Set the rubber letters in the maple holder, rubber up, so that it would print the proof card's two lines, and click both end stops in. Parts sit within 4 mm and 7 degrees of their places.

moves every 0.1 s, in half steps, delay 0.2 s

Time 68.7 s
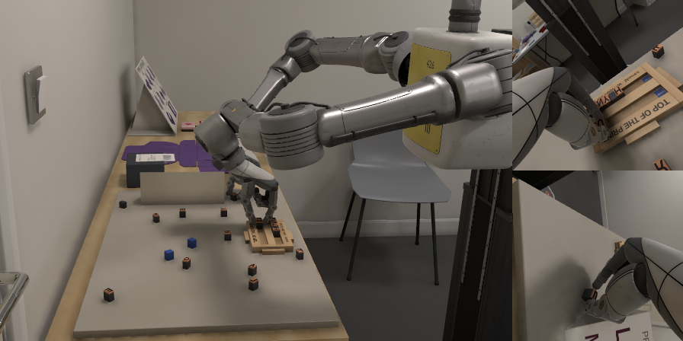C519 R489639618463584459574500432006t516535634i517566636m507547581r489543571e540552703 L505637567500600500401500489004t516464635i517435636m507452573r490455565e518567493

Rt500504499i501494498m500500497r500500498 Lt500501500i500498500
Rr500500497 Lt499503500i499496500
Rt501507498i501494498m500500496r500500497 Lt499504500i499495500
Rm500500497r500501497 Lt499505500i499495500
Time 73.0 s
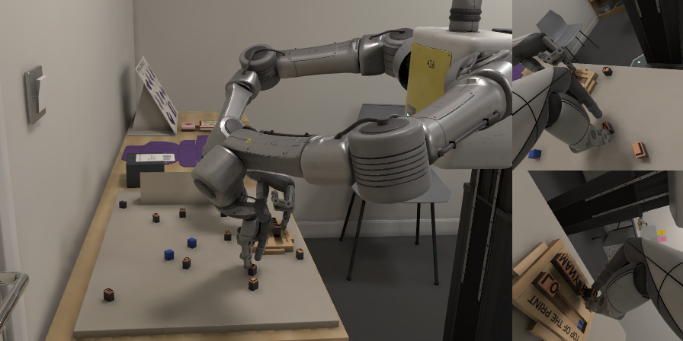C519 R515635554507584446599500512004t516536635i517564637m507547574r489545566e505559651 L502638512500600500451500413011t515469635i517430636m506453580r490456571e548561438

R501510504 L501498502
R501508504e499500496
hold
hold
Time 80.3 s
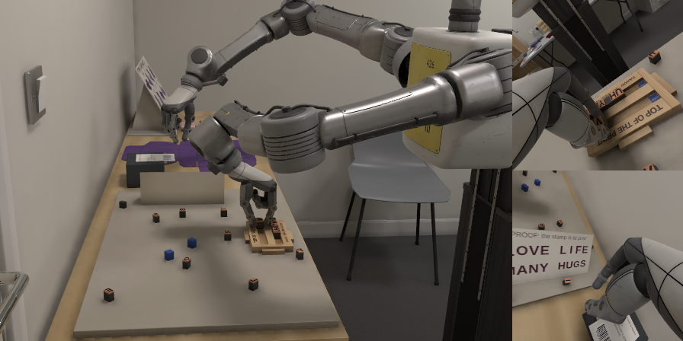C519 R448610647500600500438500422009t516533634i517568635m507547580r489544572e534523697 L505637564506600501401506488003t516463635i517434636m507453574r490455566e519568492

hold
hold
hold
L504492499
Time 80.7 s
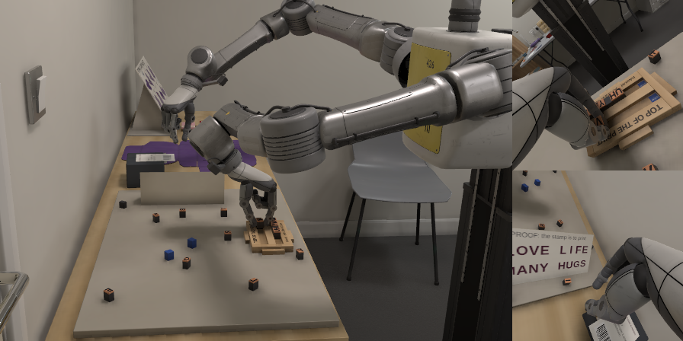C519 R448610647500600500438500422009t516533634i517568635m507547580r489544572e534523697 L505637564506600501401506488003t516463634i517435636m507453574r490455566e519568492

L504480499
L503470497
L503468495
L504476493
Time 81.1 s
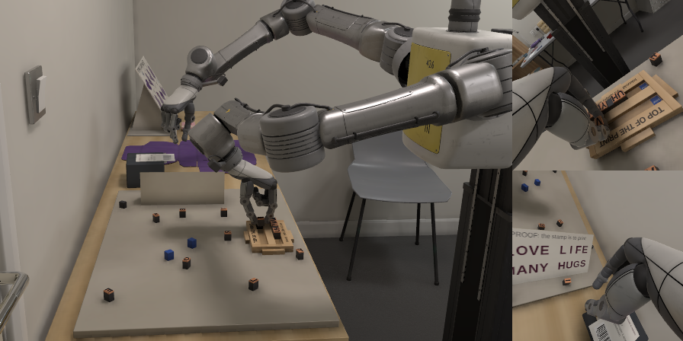C519 R448610647500600500438500422009t516533634i517568635m507547580r489544572e535523697 L505633564506600502401506488003t516463634i517434636m507453574r490455566e518566491

L504488493
hold
hold
hold
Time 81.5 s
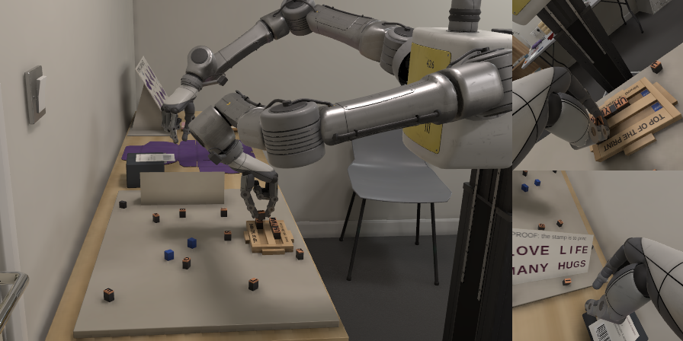C519 R448610647500600500438500422009t516533634i517568635m507547580r489544572e535523697 L506631563506600501401506488003t516463634i517434636m507453574r490455566e518565489

L504492499e497492505
L502486499
L499486498
L492492500
L470496503500500502500
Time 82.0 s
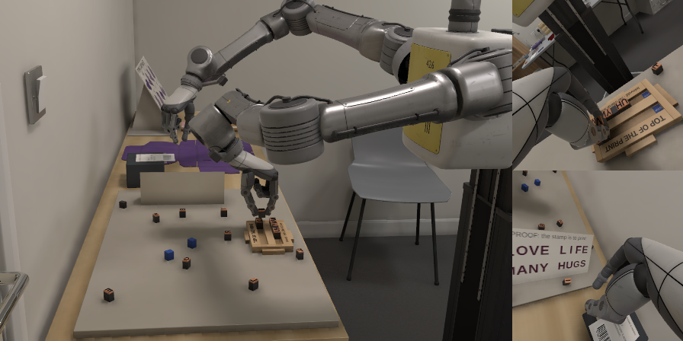C519 R448610647500600500438500422009t516533634i517568635m507547580r489544572e535523697 L506629563506600501401506488003t516463634i517434636m507453574r490455566e518563489

L447498507499500506500
L423502512500500508500
L416510514500500508500e490496572
L434530510500500508500e493506568
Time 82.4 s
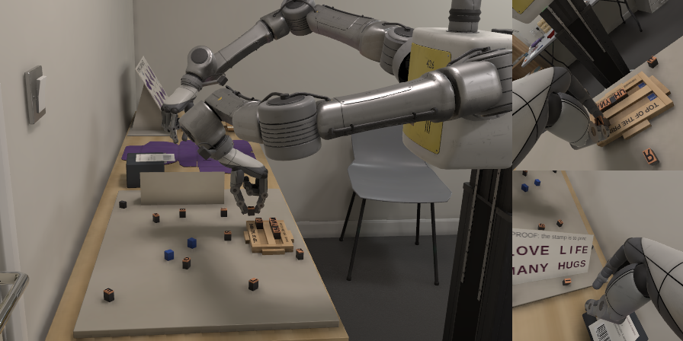C519 R448610647500600500438500422009t516533634i517568635m507547580r489544572e535523697 L493629565503600501401503488003t516463634i517434636m507453574r490455566e517562496

L462548505
L486548499
L497534497
L502520499
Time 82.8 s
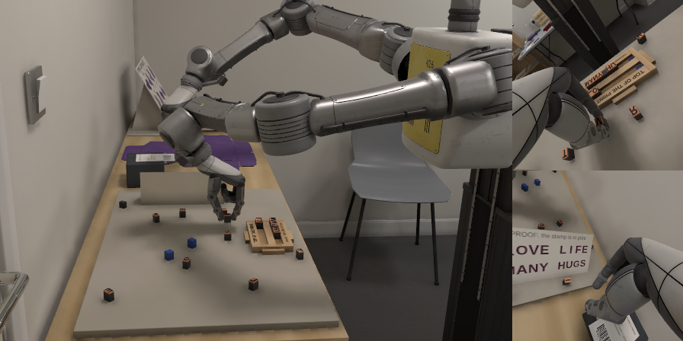C519 R448610647500600500438500422009t516533634i517568635m507547580r489544572e535523697 L485638566501600501401501488003t516463634i517434636m507453574r490455566e516565506

L502512499
L500506498
L500502498
Lt502495499i501507498
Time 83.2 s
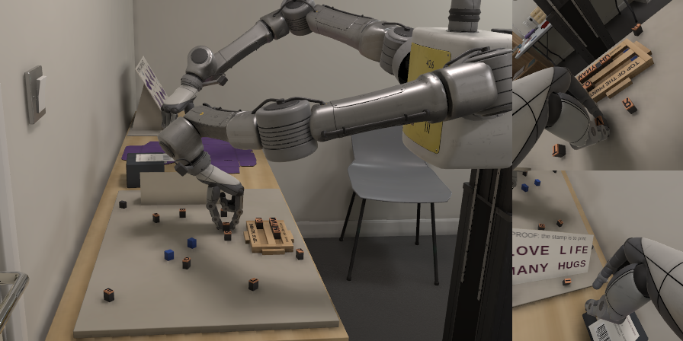C519 R448610647500600500438500422009t516533634i517568635m507547580r489544572e535523697 L485641566500600501401500488003t516463634i517434636m507453574r490455566e517567507

hold
hold
Lt501497499i501503499
Lt500499500i500499500
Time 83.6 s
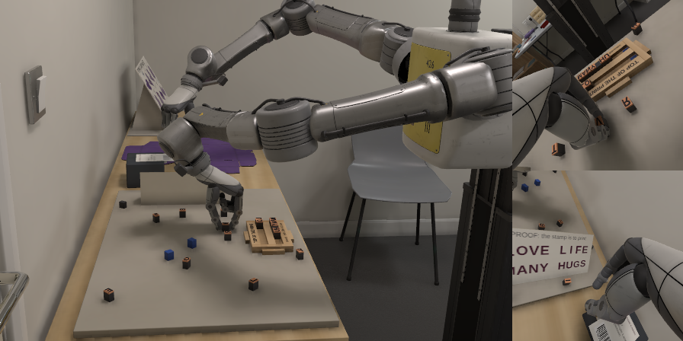C519 R448610647500600500438500422009t516533634i517568635m507547580r489544572e535523697 L485641566500600501401500488003t516463634i517435636m507453574r490455566e517567507

Lt500501500
hold
Lt500501500i500499500
Lt500501500i500498500
Lt499505500i499494500
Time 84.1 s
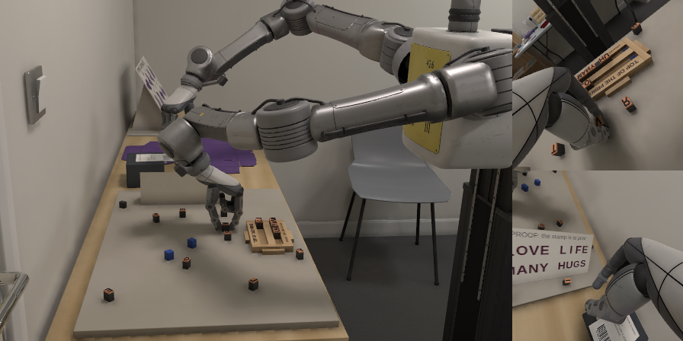C519 R448610647500600500438500422009t516533634i517568635m507547580r489544572e535523697 L485641566500600501401500488005t516465635i517433636m507453574r490455566e517567507

Li499496500m500500502r500501503
Lm500501504r500501504
Lm500500505r500501504
Lm500500502
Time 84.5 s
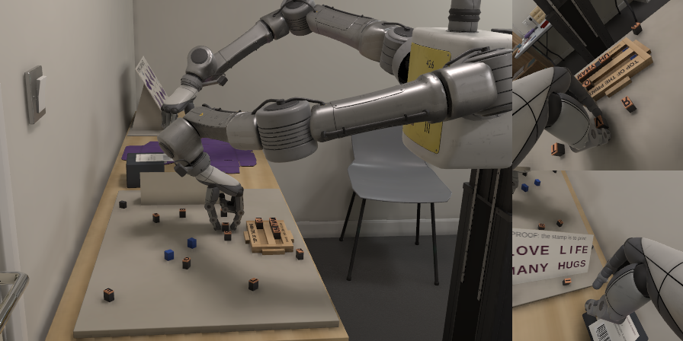C519 R448610647500600500438500422009t516533634i517568635m507547580r489544572e535523697 L485641566500600501401500488012t515469635i516429636m507453576r490456568e517567507

Lm500500502r500500502
L502492499m500500502
L502480499
L502466499m500499501
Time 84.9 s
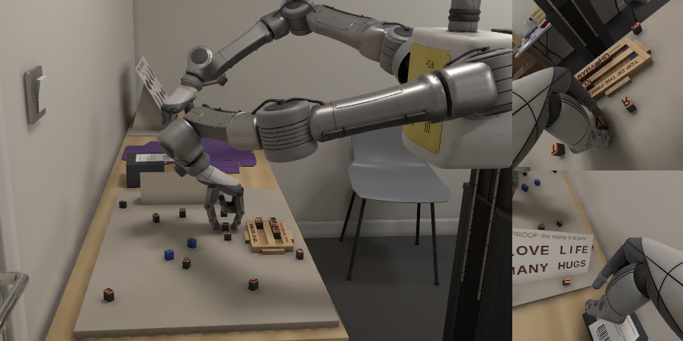C519 R448610647500600500438500422009t516533634i517568635m507547580r489544572e535523697 L485640566500600501401500488012t515469635i516428636m507454579r490456571e517567507

L502458500
L502462500
L501478502498500500500
L501490502
